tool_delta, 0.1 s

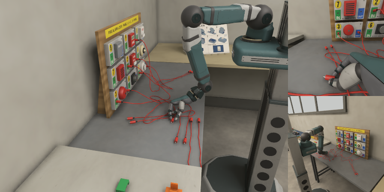R 127 629 986, -33 73 -60, -86 2 50, 1, tips 16 34 124, 16 57 125, 7 44 67. Base. Camera 1442, -2 45 89, 100 4 0

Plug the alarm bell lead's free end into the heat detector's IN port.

R509499491500500500499t500514495i502486495m500500498 B500500500
